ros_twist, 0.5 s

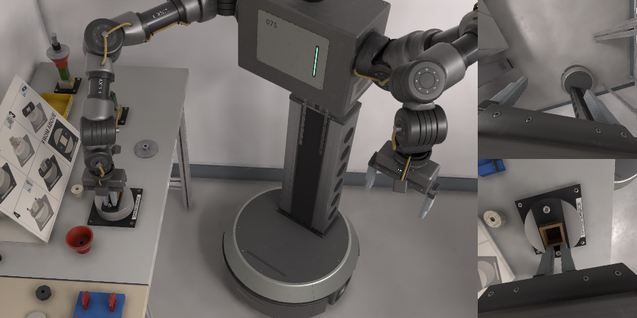R 605 -276 73, 0 0 -100, -55 83 0, 13. L 416 444 464, 0 0 -100, 0 -100 0, 110. Camera 1185 621 1413, -52 -39 -76, -60 80 0

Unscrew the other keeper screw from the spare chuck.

right_twist: {linear: {x: 0.027, y: -0.004, z: 0.001}, angular: {x: 0.00, y: 0.00, z: 0.00}}
right_gripper: {position: 0.013}
left_twist: {linear: {x: -0.001, y: 0.001, z: 0.000}, angular: {x: 0.00, y: 0.00, z: 0.00}}
left_gripper: {position: 0.110}
